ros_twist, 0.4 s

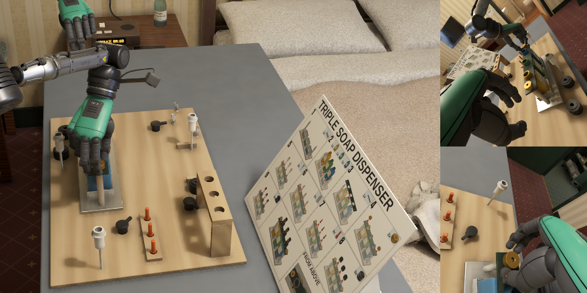R 502 -99 129, 0 0 -100, -49 -87 1, 29, tips 14 25 124, 24 68 126, 7 68 125, -10 40 66, -21 39 59. L 476 278 204, 13 -28 -95, -15 94 -30, 28, tips 15 -25 124, 24 -68 125, 7 -68 125, -10 -40 66, -21 -39 60. Base. Camera 483 -1174 902, 20 80 -56, 98 -22 4

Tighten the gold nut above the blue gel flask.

right_twist: {linear: {x: -0.005, y: 0.008, z: 0.015}, angular: {x: 0.02, y: -0.01, z: 1.18}}
right_gripper: {position: 0.029}
right_thumb: {thumb_x: 0.000, thumb_y: 0.000, thumb_z: 0.000}
right_index: {index_x: 0.000, index_y: 0.000, index_z: 0.000}
right_middle: {middle_x: 0.000, middle_y: 0.000, middle_z: 0.000}
right_ring: {ring_x: 0.000, ring_y: 0.000, ring_z: 0.000}
right_little: {little_x: 0.000, little_y: 0.000, little_z: 0.000}
left_twist: {linear: {x: 0.000, y: 0.000, z: 0.000}, angular: {x: 0.00, y: 0.00, z: 0.00}}
left_gripper: {position: 0.028}
left_thumb: {thumb_x: 0.000, thumb_y: 0.000, thumb_z: 0.000}
left_index: {index_x: 0.000, index_y: 0.000, index_z: 0.000}
left_middle: {middle_x: 0.000, middle_y: 0.000, middle_z: 0.000}
left_ring: {ring_x: 0.000, ring_y: 0.000, ring_z: 0.000}
left_little: {little_x: 0.000, little_y: 0.000, little_z: 0.000}
cmd_vel: {linear: {x: 0.000, y: 0.000}, angular: {z: 0.000}}
